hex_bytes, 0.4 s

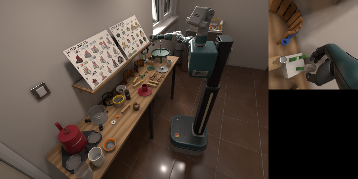R 50 774 1664, -2 97 23, -99 1 -16, 36, tips 15 21 125, 24 72 126, 6 72 125, -10 40 66, -21 39 60. Base. Camera 1661, -7 63 77, 99 12 0

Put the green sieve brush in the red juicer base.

80C80B7F3800800800A1C800800800800800800800800800800800800800800800800800800
